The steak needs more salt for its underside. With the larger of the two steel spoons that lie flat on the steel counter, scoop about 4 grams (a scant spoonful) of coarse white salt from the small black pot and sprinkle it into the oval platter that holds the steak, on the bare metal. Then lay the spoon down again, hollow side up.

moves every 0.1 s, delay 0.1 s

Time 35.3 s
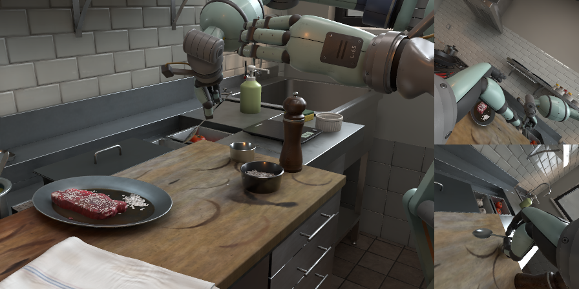C519 R496568495515598511495490599000t518537606i519557608m506545564r490543557e543492522 L524515397477517596594529517096t515512623i521394624m504394625r487393622e612570322

R531504543499517505500
R531506542499517505500
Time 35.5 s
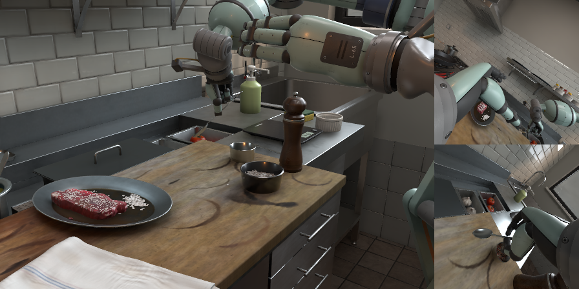C519 R502569504512599508509491599000t518537606i519557608m506545564r490543557e548492532 L524515397477517596594529517096t515512623i521394624m504394625r487393622e612570322

R532509542499518506500
R531515541499517506500
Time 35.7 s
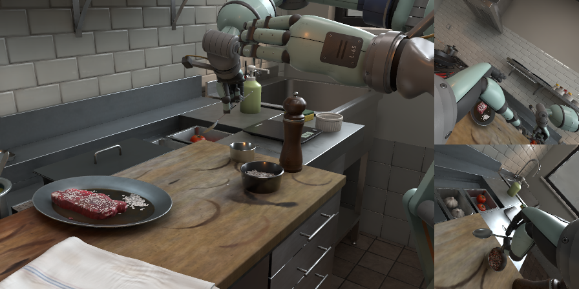C519 R508571513508599506522493597000t518537606i519557608m506545564r490543557e554493542 L524515397477517596594529517096t515512623i521394624m504394625r487393622e612570322

R530520539499516505500t502503498
R528528534499515504500
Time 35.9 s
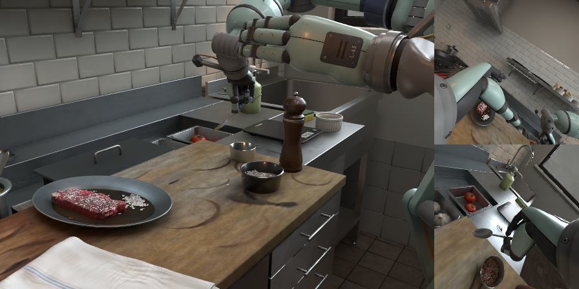C519 R515574522504600504535495593000t518537606i519557608m506545564r490543557e560496550 L524515397477517596594529517096t515512623i521394624m504394625r487393622e612570322

R525534528499513504500
R519533518500508503500
